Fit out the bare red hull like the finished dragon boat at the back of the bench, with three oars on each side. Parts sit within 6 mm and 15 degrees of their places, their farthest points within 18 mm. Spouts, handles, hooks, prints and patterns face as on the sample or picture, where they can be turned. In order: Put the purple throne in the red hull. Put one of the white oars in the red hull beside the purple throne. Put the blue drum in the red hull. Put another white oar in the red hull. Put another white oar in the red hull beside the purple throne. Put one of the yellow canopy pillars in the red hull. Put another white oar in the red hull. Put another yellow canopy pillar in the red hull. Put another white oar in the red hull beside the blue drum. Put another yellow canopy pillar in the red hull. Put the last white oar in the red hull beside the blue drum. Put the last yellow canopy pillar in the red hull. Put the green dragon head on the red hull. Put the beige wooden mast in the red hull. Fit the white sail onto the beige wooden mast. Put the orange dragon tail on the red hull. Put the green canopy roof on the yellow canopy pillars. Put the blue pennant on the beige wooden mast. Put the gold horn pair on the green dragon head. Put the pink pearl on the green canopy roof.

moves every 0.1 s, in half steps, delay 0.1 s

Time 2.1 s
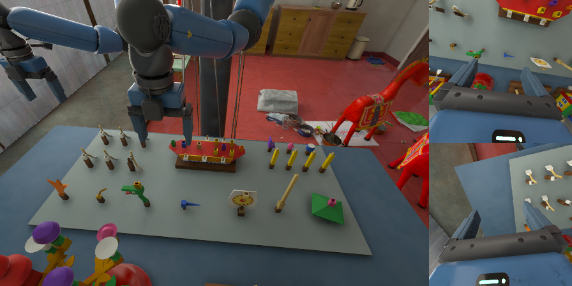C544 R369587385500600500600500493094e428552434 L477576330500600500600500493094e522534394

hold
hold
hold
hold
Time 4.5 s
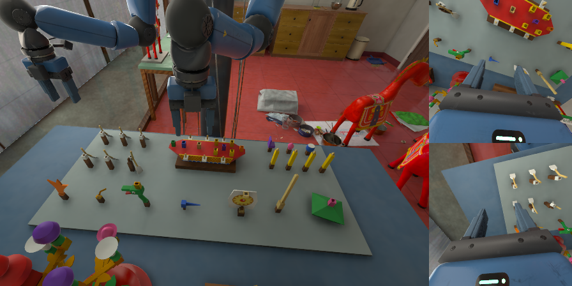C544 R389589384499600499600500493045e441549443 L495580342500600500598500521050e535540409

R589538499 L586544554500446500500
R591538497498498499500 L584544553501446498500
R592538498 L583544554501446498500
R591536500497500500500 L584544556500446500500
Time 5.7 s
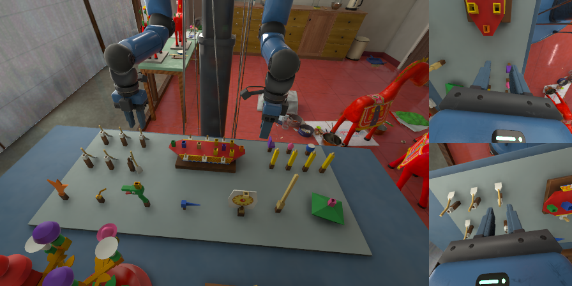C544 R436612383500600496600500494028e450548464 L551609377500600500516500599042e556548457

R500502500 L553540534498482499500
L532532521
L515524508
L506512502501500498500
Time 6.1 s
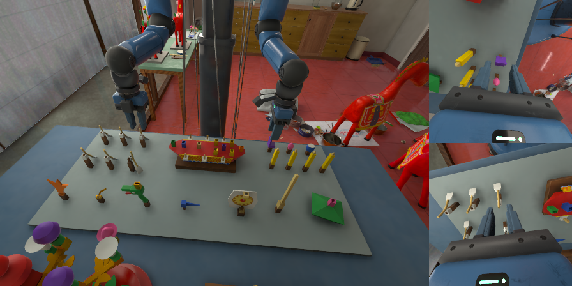C544 R436612383500600496600500494028e450548464 L559616382500600499507501600042e554547462

hold
hold
hold
hold
R500500500 L498508499
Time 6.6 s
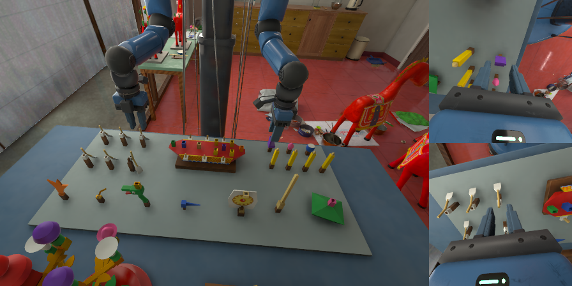C544 R436612383500600496600500494028e450548464 L560616382500600500507500600042e554548461

L497518500
L497526500
L498532499
L498534499
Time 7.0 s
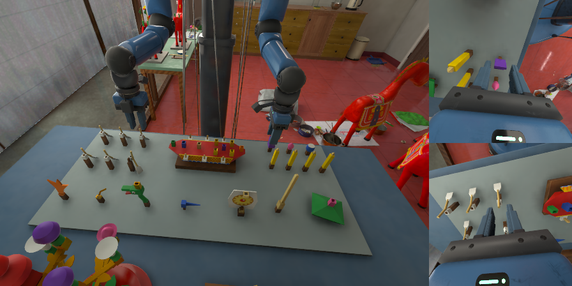C544 R436612383500600496600500494028e450548464 L559622382500600500507500600042e554548460

L498532499
L500524500
L500516500499500502477
L500510500
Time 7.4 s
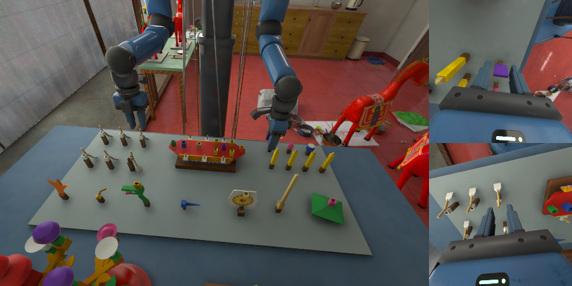C544 R436612383500600496600500494028e450548464 L559628382500600500507500600042e554548459

L500504500
hold
hold
hold
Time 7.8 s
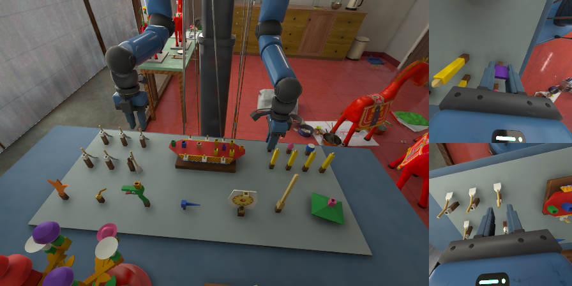C544 R436612383500600496600500494028e450548464 L559628382500600500507500600026e554548459

hold
L500500500500500500492
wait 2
L500488500
L500472500
L499460502500504500500
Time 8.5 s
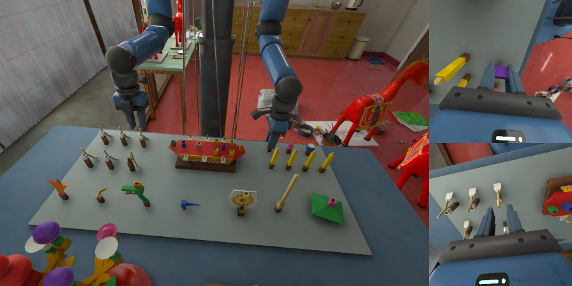C544 R436612383500600496600500494028e450548464 L559625382500600500507500600026e554548460

L496452499500512500500
L490450496501534498500
L481454494501558498500
L473464492500576500500
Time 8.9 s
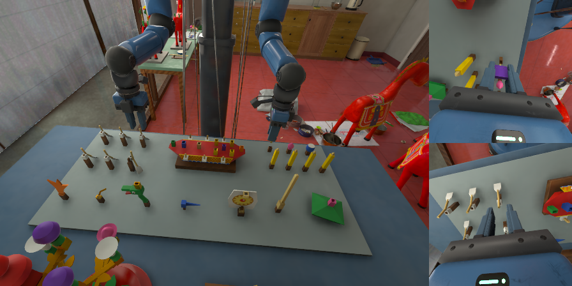C544 R436612383500600496600500494028e450548464 L557615381500600500532500595026e555548461

L467470489502586501500
L462476488502590501500
L461480487500590500500
L459484486500590500500
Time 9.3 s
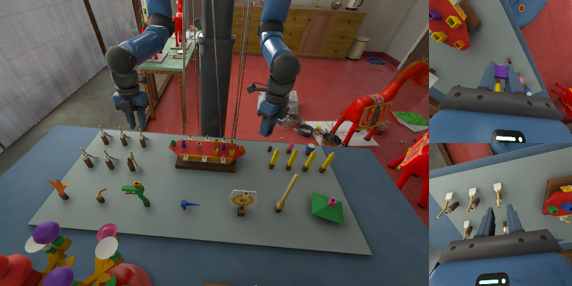C544 R436612383500600496600500494028e450548464 L549609379500600500584500554026e557548458

L458488487502590501500
L458490487500590503500
L458492487499590502500
L457494489500590500500
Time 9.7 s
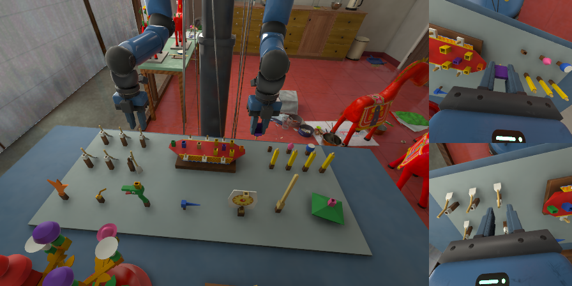C544 R436612383500600496600500494028e450548464 L539607376500600500599500488026e558549454

L455494487500590500500
L457494486500590500500
L457494486500590500500
L458494487502588501500
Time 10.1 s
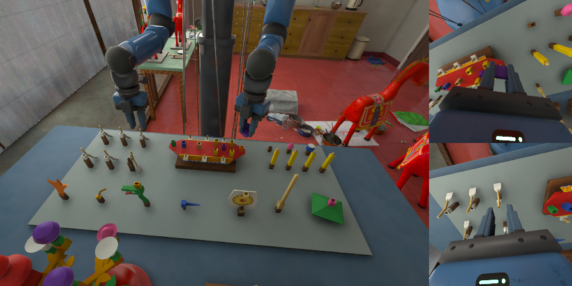C544 R436612383500600496600500494028e450548464 L530606373500600500569500428026e557549448

L458496487502588501500
L458498487500586500500
L458498487500578500500
L460502488500560500500
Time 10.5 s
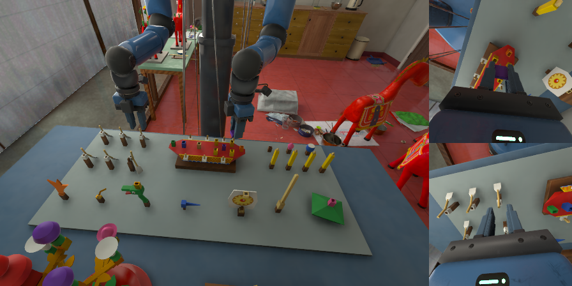C544 R436612383500600496600500494028e450548464 L520605370501600501512501401026e555549442

L462506488500540500500
L475510492499522502500
L490514496
L497510500
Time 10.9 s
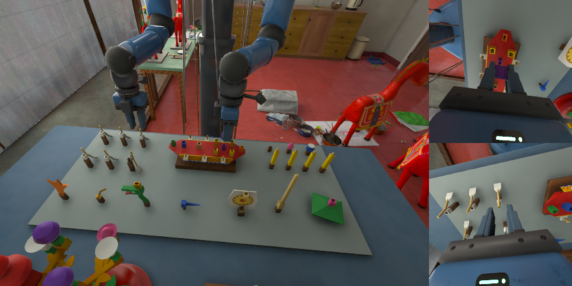C544 R436612383500600496600500494028e450548464 L515608368500600500492500400026e553549438

hold
hold
R498508499 L500502500500500503500
R497518500 L500506500
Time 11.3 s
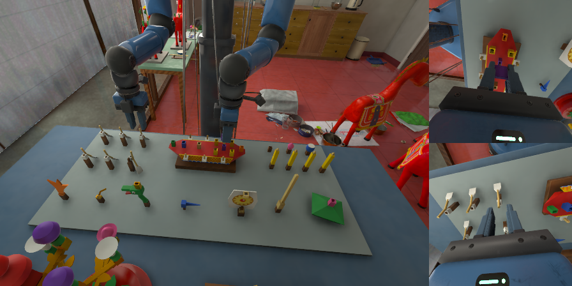C544 R436613383500600496600500494028e450548464 L515608368499600500493500400026e553549439

R497528500 L502510501500500503500
R498536499 L502510501
R498538499 L500512500
R500534500 L500514500
